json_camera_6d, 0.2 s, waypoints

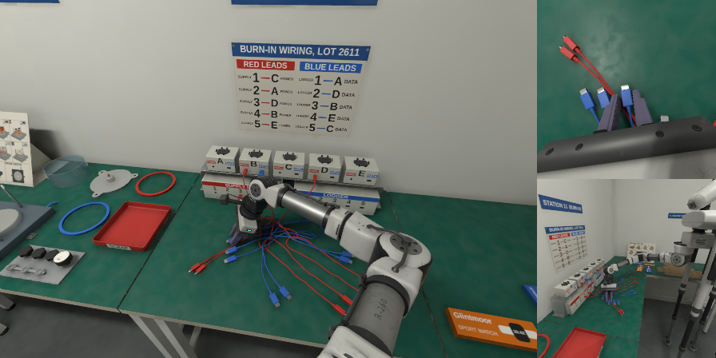R -112 190 778, -44 74 50, -16 -62 77, 22. Base. Head 7 39. Camera 657, 0 -78 -63
{"arm": {"position": [-0.112, 0.190, 0.778], "rotation": [-0.882, -0.259, -0.394, -0.162, -0.619, 0.769], "gripper": 0.022}, "base": [0.000, 0.000, 0.000], "head": [0.126, 0.675]}

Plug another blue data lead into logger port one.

{"arm": {"position": [-0.113, 0.198, 0.784], "rotation": [-0.888, -0.251, -0.386, -0.158, -0.621, 0.767], "gripper": 0.022}, "base": [0.000, 0.000, 0.000], "head": [0.125, 0.675]}
